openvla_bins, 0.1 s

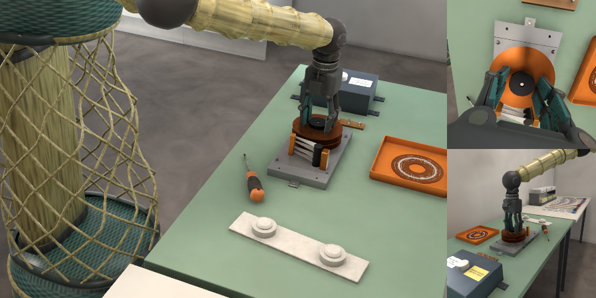R 243 -75 1580, -2 84 54, 85 30 -42, 56. Camera 1701, 3 -84 -54

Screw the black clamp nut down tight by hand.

128 129 128 129 108 115 127
